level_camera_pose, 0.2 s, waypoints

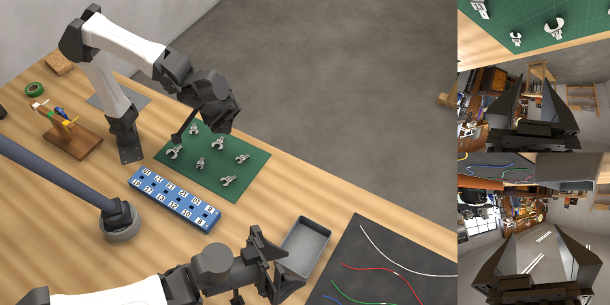R 79 787 288, 93 17 32, -35 26 90, 75. L -65 785 694, 58 77 26, -34 -6 94, 40. Camera 904, -5 79 61, 100 7 0
R520697322593517532465526590075 L484696424558577526466494594040

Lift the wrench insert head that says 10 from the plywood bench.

L486699416547586522464495593040
